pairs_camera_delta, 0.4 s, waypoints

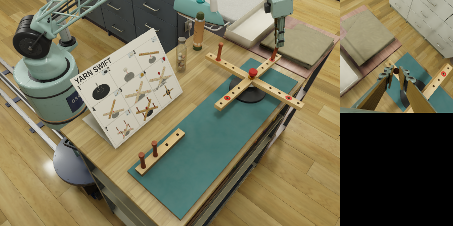R 522 -345 1269, 29 63 72, -4 76 -65, 19. Base. Camera 995, 0 -62 -79

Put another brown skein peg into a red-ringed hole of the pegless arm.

position x=+0 y=+9 z=+11 rotation rx=+0.0 ry=-0.2 rz=+0.2 grip=-9 | base forward=+0 left=+0 turn_left=+0.0
